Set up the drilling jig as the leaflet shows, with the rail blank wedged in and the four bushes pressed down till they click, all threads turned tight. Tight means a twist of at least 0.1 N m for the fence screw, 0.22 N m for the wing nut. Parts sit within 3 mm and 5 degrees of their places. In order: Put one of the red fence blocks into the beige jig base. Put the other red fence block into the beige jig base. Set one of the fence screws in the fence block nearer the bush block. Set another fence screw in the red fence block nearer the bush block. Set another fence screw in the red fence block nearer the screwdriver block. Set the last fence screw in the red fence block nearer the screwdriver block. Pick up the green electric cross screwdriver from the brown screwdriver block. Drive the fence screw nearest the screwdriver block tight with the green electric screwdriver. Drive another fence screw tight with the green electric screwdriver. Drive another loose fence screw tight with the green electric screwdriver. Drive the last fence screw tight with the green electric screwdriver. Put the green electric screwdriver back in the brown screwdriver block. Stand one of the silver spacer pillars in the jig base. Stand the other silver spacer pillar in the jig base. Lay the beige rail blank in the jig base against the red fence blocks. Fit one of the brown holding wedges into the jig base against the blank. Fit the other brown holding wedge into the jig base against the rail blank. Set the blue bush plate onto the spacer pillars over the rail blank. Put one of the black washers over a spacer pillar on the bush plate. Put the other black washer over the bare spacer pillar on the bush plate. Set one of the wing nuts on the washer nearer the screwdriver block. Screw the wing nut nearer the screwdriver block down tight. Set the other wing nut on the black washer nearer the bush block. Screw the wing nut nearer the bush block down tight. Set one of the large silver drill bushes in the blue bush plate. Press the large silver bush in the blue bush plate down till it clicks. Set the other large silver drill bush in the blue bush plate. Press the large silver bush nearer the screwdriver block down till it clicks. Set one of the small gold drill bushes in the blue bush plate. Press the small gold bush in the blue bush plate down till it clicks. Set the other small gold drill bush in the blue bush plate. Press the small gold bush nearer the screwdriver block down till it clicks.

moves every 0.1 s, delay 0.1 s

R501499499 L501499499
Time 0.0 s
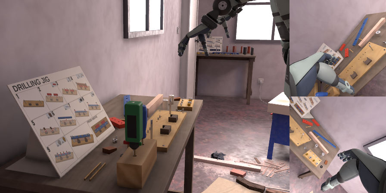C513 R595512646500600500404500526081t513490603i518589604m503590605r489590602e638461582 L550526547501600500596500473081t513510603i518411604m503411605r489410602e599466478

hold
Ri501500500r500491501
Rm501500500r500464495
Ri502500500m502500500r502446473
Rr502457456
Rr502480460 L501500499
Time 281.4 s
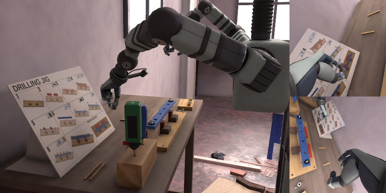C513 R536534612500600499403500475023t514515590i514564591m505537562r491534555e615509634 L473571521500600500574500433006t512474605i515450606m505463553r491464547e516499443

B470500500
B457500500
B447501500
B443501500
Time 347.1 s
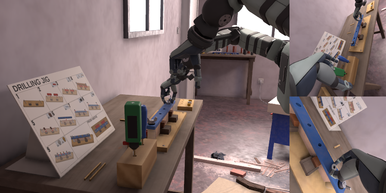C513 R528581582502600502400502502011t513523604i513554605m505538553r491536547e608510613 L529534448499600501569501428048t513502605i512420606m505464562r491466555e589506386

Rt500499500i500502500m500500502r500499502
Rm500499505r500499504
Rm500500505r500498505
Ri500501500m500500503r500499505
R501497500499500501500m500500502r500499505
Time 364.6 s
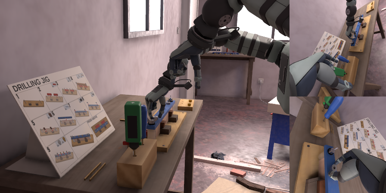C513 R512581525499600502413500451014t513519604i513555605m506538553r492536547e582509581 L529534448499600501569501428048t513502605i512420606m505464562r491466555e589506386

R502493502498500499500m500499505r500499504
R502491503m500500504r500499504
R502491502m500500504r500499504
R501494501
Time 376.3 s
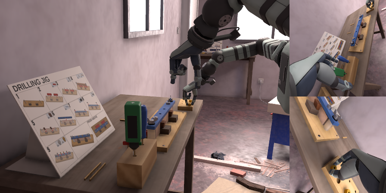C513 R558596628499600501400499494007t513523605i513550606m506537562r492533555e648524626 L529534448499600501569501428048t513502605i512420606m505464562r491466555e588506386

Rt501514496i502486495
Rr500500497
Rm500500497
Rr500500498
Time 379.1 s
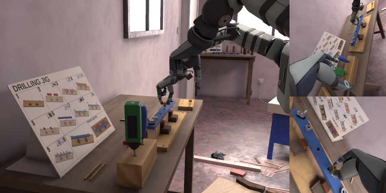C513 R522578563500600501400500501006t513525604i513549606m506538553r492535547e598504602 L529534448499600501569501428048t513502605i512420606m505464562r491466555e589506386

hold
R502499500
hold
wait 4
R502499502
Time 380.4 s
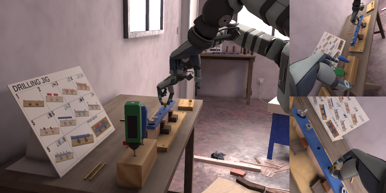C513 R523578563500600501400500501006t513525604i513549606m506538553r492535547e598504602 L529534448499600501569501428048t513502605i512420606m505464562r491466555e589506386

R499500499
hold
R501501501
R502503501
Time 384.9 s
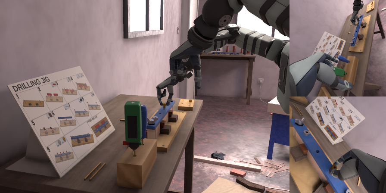C513 R522578563496599484400496501006t513524604i513548606m506538552r492536547e602509608 L529534448499600501569501428048t513502605i512420606m505464562r491466555e589506386

R501505500
R502505500
R502505500
R501503501
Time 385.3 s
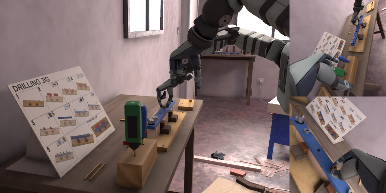C513 R522581563496599485400496501006t513525604i513548606m506538552r492536547e602510608 L529534448499600501569501428048t513502605i512420606m505464562r491466555e589506386

R501501501
hold
hold
hold
hold
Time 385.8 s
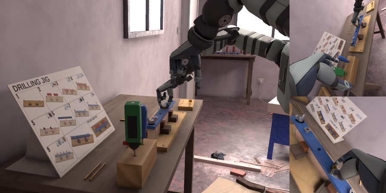C513 R522582563496599484400496501006t513525604i513548606m506538552r492536547e602510608 L529534448499600501569501428048t513502605i512420606m505464562r491466555e589506386

Rt501510497i501491496
Rt500503499i500497499
Rt500499500i500501500
hold
Rt500499500i500501500
Rt500499500
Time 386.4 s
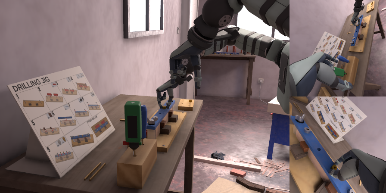C513 R522581563496599484400496501008t512523604i513550606m506538552r492536547e602510608 L529534448499600501569501428048t513502605i512420606m505464562r491466555e589506386

Rt500497500i499503500
Rt500496500i499503500
Rt500498500i499504500m500500501r500499501
Rt501500500i500504500m500497503r500499504
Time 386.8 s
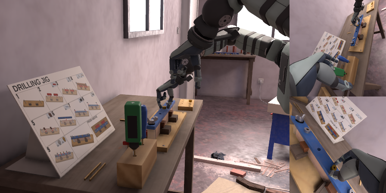C513 R522581563496599484400496501012t512520605i513552606m506538552r492536547e602510608 L529534448499600501569501428048t513502605i512420606m505464562r491466555e589506386

Rt500502500m500497505r500498505
Rt500503500m500499504r500498505
R502499500m500500503r500499504
R503495500m500500502r500500503
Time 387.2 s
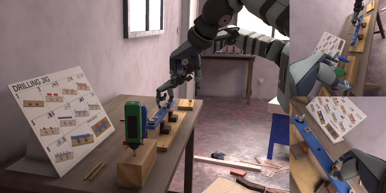C513 R522581563496599484400496501012t513521605i513556606m506535557r492534552e602510608 L529534448499600501569501428048t513502605i512420606m505464562r491466555e589506386

R503492501r500500502
R502490501m499500502
R502491501i500499500r500500501
R502494501m500500502
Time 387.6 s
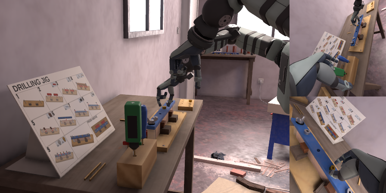C513 R522579563496599484400496501011t513523605i513557606m506535559r492534555e603509608 L529534448499600501569501428048t513502605i512420606m505464562r491466555e589506386

Rm500500502
hold
Rm500501501
Rt500502500i500496500m500501501
R500500500t500505500i500493500m500501501
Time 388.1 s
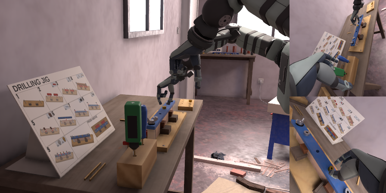C513 R523577563496599484400496501010t513523605i513556606m505535561r492534555e603508608 L529534448499600501569501428048t513502605i512420606m505464562r491466555e589506386

Rt500505500i501493500
Rt500505500i501492500
Rt500505500i501493499
Rt500505500i501493499
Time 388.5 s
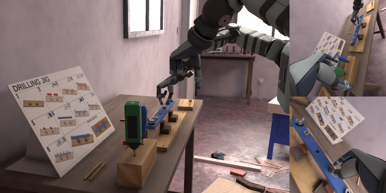C513 R522578563496599484400496501002t513527605i513549606m505536562r492534555e603508608 L529534448499600501569501428048t513502605i512420606m505464562r491466555e589506386

Rt500505500
R501502501t500505500
R501504501t500505500
R501505501t501510496i502489496m500500499r500500499
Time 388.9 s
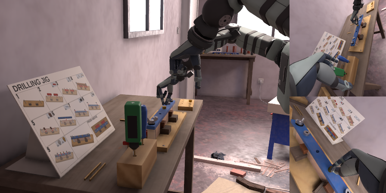C513 R522578563496599484400496501000t513532605i514543605m505536562r492534555e603508608 L529534448499600501569501428048t513502605i512420606m505464562r491466555e589506386

R501505500t501515494i502485494m500500497r500500497
R502506500
R502508500t501507498i499495498m500500497
R501510501t501502499i498501500m500500497r500500498
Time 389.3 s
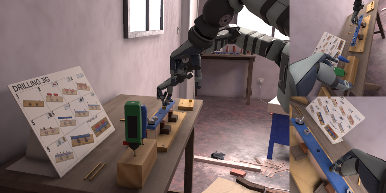C513 R522579563496599484400496501000t512534604i516540605m505537560r492534554e602509608 L529534448499600501569501428048t513502605i512420606m505464562r491466555e589506386

R501513501m500500499
R502515502m500500501r500500501
R502517502t503515494i503488494r500500501e498512502
R502519502t505531483i507472481m500501500r500501500
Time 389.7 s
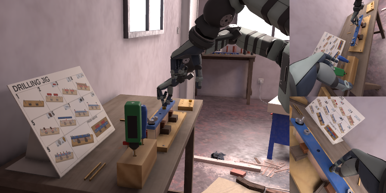C513 R522579563495599484400495501000t511533604i515542605m505536558r492534552e602509608 L530534448499600501569501428048t513502605i512420606m505464562r491466555e588506386

R501522502t505531482m500500498r500500498
R501524503t505528484i507476483m500500497r500500498
R497502503500500500500i506481485r500500498
Rt508527480i507482482m500500497r500500498
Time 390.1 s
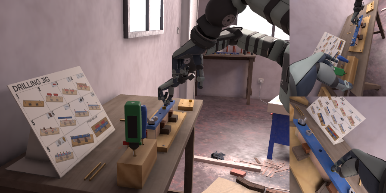C513 R523580562495599484400495501000t509542600i517527598m505537557r492534551e602511608 L531534447499600501569502428048t513502605i512420606m505464562r491466555e588506386

Rt507520485i505489489r500500498
Ri505491491m500500498r500501498
Rt506513490i503499499m500500498
Rt504510492i503501501m500500499r500501499
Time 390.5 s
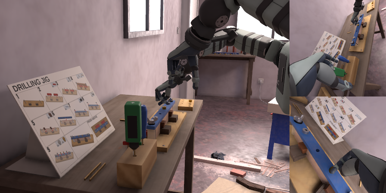C513 R521581563495599484400495501000t510553593i520517588m505539555r492535549e602510608 L528535448500600501569501428048t513502605i512420606m505464562r491466555e588506386

Rt502506496i502503503m500500499r500501498
Rt499474512i498530517m500499500r499500500 L499501501
Rt498469512i498529517m500496507r500498508
hold
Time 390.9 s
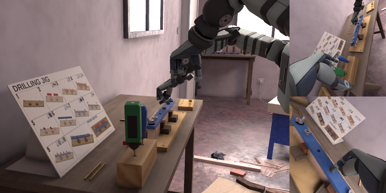C513 R522580562495599484400495501000t510551593i518523594m505541555r492536547e602510608 L529534448499600501569501428048t513502605i512420606m505464562r491466555e589506386

Rt501481503m500498506
R502500500t502486502i500506502
Ri499500500
Rt502491501i499498499
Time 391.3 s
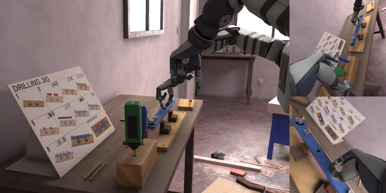C513 R522580562495599484400495501006t509523603i517547607m505537562r492534555e602510608 L529534448499600501569501428048t513502605i512420606m505464562r491466555e589506386

Rt502498500i500495498m500500498r500500499
Rt502501500i500495498m500500497r500500498
hold
Ri499500500
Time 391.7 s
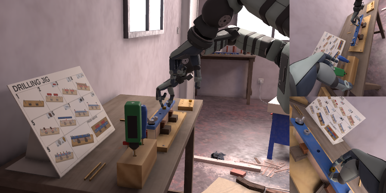C513 R521580562495599484400495501011t511517603i516544605m505537561r492534555e602510608 L529534448499600501569501428048t513502605i512420606m505464562r491466555e589506386

Rt501499501i498509502m500500501r500500501
Rt500497501i498518502m500500503r500500502
Ri497520501
Rt500498500i498513499
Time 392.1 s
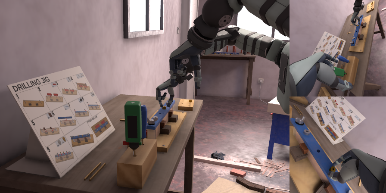C513 R521580562495599484400495501014t512517604i515550606m505537561r492534554e602510608 L529534448499600501569501428048t513502605i512420606m505464562r491466555e589506386

hold
hold
hold
hold
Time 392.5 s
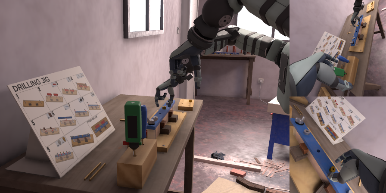C513 R521580562495599484400495501022t512515604i513563605m505537562r492534555e602510608 L529534448499600501569501428048t513502605i512420606m505464562r491466555e589506386

hold
R502494502
R503485505
R507481513501500500500
R513483525502499499500
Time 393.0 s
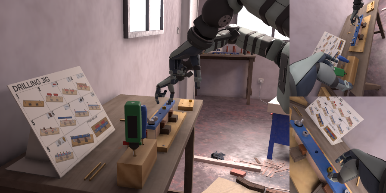C513 R522576564495599484400495501022t512515604i513563605m505537562r492534555e604509609 L529535448499600501569501428048t513502605i512420606m505464562r491466555e589506386

R518486536
R522490544502499499500
R524494548503499499500
R524496548e534510518
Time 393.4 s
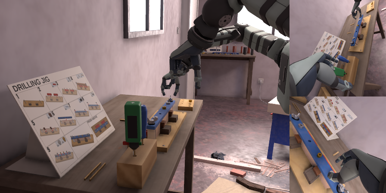C513 R530571580496599487400496499022t512515604i513563605m505537562r492534555e615507615 L529534448499600501569501428048t513502605i512420606m505464562r491466555e589506386

R523498547502499500500 L501500500
R523500548503499499500
R523502548503499499500
R523504547503499499500
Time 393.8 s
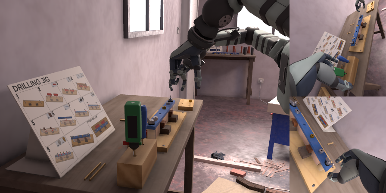C513 R540571601497600491400497498022t512515604i513563605m505537562r492534555e630511622 L529534448499600501569501428048t513502605i512420606m505464562r491466555e589506386

R523505547503499499500
R523506547502499500500
R524509547502499500500
R523511546503499499500
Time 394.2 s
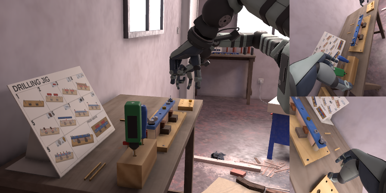C513 R550573621498600494400497496022t512515604i513563605m505537562r492534555e642516625 L529535448499600501569501428048t513502605i512420606m505464562r491466555e588506386

R522514545503499499500
R522518543503499499500
R519522537503499499500
R515525530502499500500
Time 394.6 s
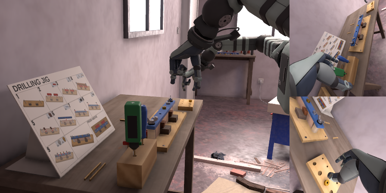C513 R560581641499600498400499495022t512515604i513563605m505537562r492534555e649520626 L529535448499600501569501428048t513502605i512420606m505464562r491466555e588506386

R510524519502499500500
R505520509
R502513502
hold
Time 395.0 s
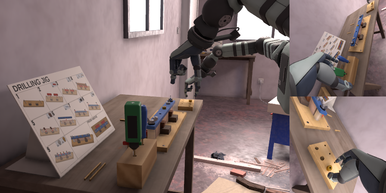C513 R564591648500600499400500493022t512515604i513563605m505537562r492534555e649523626 L529534448499600501569501428048t513502605i512420606m505464562r491466555e588506386

R501500499
hold
hold
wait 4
R501498498
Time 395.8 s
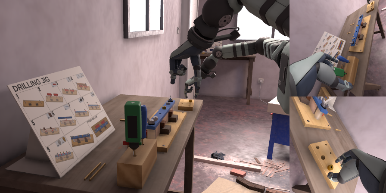C513 R564591648499600500400499493022t512515604i513563605m505537562r492534555e649523626 L529534448499600501569501428048t513502605i512420606m505464562r491466555e588506386

hold
R500499499
hold
hold
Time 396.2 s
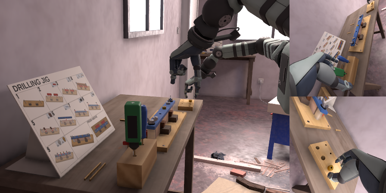C513 R563591648499600500400499493022t512515604i513563605m505537562r492534555e649523626 L529534448499600501569501428048t513502605i512420606m505464562r491466555e588506386

R501500499
R500505500t501504501i500496500
R499510500t501505501i500495500
R499511500i500495500
R500508499t500505500i500495500
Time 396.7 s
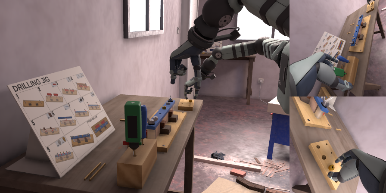C513 R563593648500600500400499493018t513518605i513560605m505537562r492534555e648523626 L529534448499600501569501428048t513502605i512420606m505464562r491466555e588506386

R501504499t500506500i500495500
R501500499501499500500t500506500i500495500
Rt500505500i500495500
R501499499500500500500t500506500i500495500
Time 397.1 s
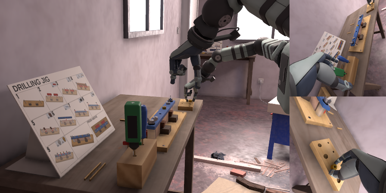C513 R563596648500600500400500493009t513524605i513555606m505537562r492534555e647524626 L529534448499600501569501428048t513502605i512420606m505464562r491466555e588506386

Rt500506500i500494500
R501499500t500504499i500496499
Rt500508497i501491497m500500498r500500499
Rt501513495i502487495m500500497r500500497
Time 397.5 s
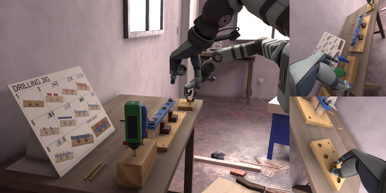C513 R563596648500600500400500493005t513527606i513552606m505537562r492534555e647524626 L529534448499600501569501428048t513502605i512420606m505464562r491466555e588506386

Rt501514495
Rt501516495i502486495m500500497
R501497499r500500498
R500486497t502515495m500500497r500500498
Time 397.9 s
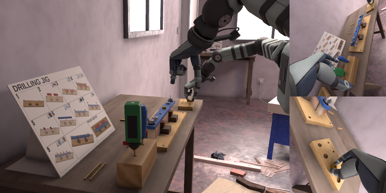C513 R563596648500600500400500493004t513527605i513551606m505537560r492534553e647524626 L529535448499600501569501428048t513502605i512420606m505464562r491466555e588506386

R498474494r500500498
R493468483500501500500
R489468470m500500498r500500498
R484472460e493492499
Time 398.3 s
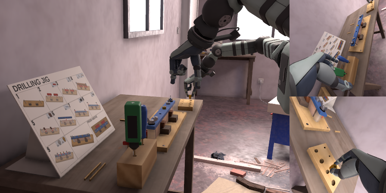C513 R561587645500600500400500493004t513527605i513551606m505537557r492534550e648522626 L529534449499600500569501428048t513502605i512420606m505464562r491466555e588506386

R482477454500501500500e490492499
R481483451m500500498r500501498e485489498
R480485451500501500500e480487497
R480488451500501500500
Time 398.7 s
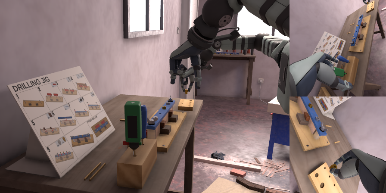C513 R553577626500600500400500495004t513527605i513551606m505537555r492534548e645518626 L529534448499600501569501428048t513502605i512420606m505464562r491466555e588506386

R480490450500501500500
R480491449m500501499r500501500
R480492449500501500500
R480494450
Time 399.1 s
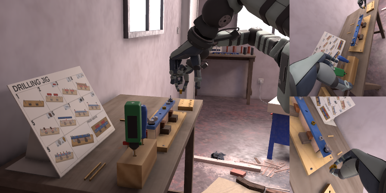C513 R544573605500600501400500496004t513527605i513551606m505538554r492535547e633511623 L529535448499600501569501428048t513502605i512420606m505464562r491466555e588506386

R480495450499501500500
R480496450499501500500e461489479
R480496450500501501500e460491475
R480499450500501501500e460491471
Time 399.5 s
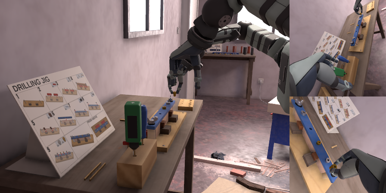C513 R534571583501600500400501498005t513527605i513551606m505538553r492536547e617504615 L529535448499600501569501428048t513502605i512420606m505464562r491466555e588506386

R480500450500501500500e460492467
R480502451500501500500
R481504452500501501500
R483507456500501501500
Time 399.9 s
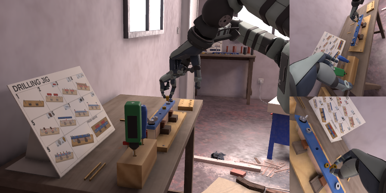C513 R524571561500600501400500499005t513527605i513551606m505538553r492536547e600500602 L529535448499600501569501428048t513502605i512420606m505464562r491466555e589506386

R486510463
R492513477499501500500
R497513490
R500509498
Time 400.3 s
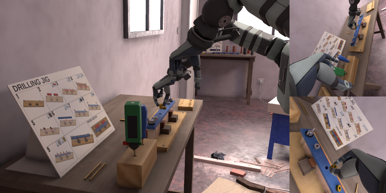C513 R518575545500600500400500501005t513527605i513551606m505538553r492536547e589501589 L529535448499600501569501428048t513502605i512420606m505464562r491466555e589506386

hold
hold
hold
hold
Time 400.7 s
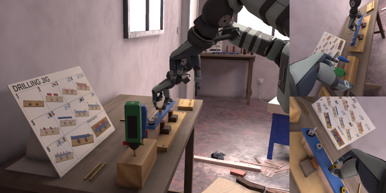C513 R517578545500600500400500501005t513527605i513551606m505538553r492536547e588503588 L529535448499600501569501428048t513502605i512420606m505464562r491466555e589506386

hold
R501499501
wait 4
R502499501
R502500502
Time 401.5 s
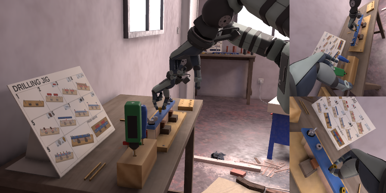C513 R517578544500600500400500501005t513527605i513551606m505538553r492536547e588503588 L529535448499600501569501428048t513502605i512420606m505464562r491466555e589506386

hold
hold
hold
R502499501501500501500
R502499501501500502500
